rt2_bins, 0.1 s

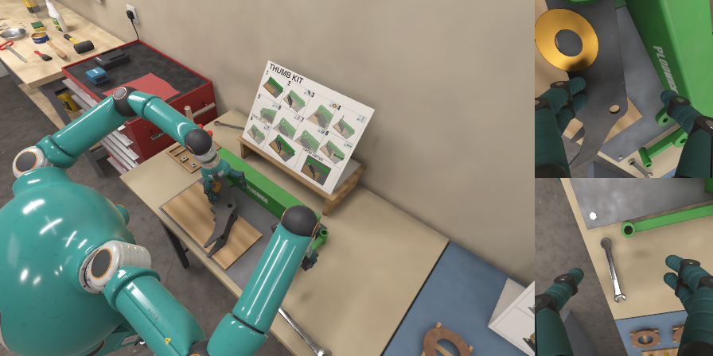R 359 -514 163, -1 0 -100, 98 -17 -1, 98, tips 0 -58 146, 12 57 147, -12 57 147. L 457 -167 118, 21 -15 -97, 78 -56 26, 89, tips 0 54 145, 12 -53 147, -12 -52 147. Base. Camera 81 -682 900, 49 44 -75, 67 -74 0

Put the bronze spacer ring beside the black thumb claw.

0 128 128 128 128 128 128 56 128 128 128 128 128 128 128 128 128 131 132 128 128 128 128 74 128 128 128 128 128 128 128 128 128 128 128 128
